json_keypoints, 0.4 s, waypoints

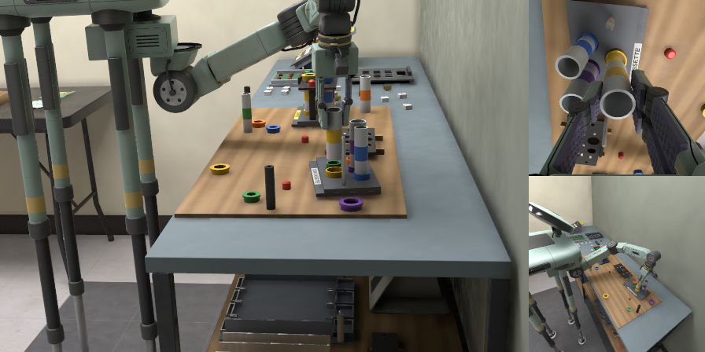R 568 -417 155, -1 12 -99, -100 -4 0, 31. Base. Camera 385 -1836 502, 2 95 -31, 100 -4 -5
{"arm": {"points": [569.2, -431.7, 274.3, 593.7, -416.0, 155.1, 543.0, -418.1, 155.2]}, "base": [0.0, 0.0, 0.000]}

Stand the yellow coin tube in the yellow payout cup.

{"arm": {"points": [569.9, -431.8, 271.5, 579.5, -416.9, 152.3, 559.3, -417.8, 152.3]}, "base": [-0.1, 0.0, 0.000]}
